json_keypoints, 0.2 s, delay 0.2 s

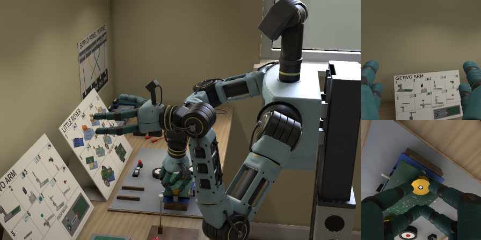R 400 -25 80, 11 -15 -98, 81 58 0, 18, tips 17 -17 130, 19 17 130, -19 5 126, -19 -4 126. L 471 373 485, 98 -19 -7, -19 -98 3, 112, tips 19 66 131, 19 -66 131, -19 -66 131, -19 66 131. Base. Camera 82 1598 980, 17 -91 -37, -98 -18 0
{"right": {"points": [386.9, -6.2, 198.0, 384.6, -35.4, 80.1, 415.2, -13.6, 80.1], "thumb": [17.1, -16.8, 129.6], "index": [18.6, 17.0, 130.3], "middle": [-18.6, 5.2, 125.9], "ring": [-18.6, -4.1, 125.5]}, "left": {"points": [353.1, 396.3, 493.8, 457.9, 308.4, 487.4, 483.1, 437.6, 483.1], "thumb": [18.6, 66.1, 131.0], "index": [18.6, -66.1, 131.0], "middle": [-18.6, -66.1, 131.0], "ring": [-18.6, 66.2, 131.0]}, "base": [0.0, 0.0, 0.000]}

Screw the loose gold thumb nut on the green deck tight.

{"right": {"points": [388.1, -5.3, 198.5, 387.1, -30.7, 80.6, 408.0, -20.7, 80.6], "thumb": [19.1, 14.2, 111.6], "index": [17.6, -27.9, 95.3], "middle": [-18.6, -25.6, 100.6], "ring": [-18.6, 26.6, 100.6]}, "left": {"points": [353.3, 396.3, 493.6, 458.1, 308.5, 487.2, 483.3, 437.7, 483.1]}}
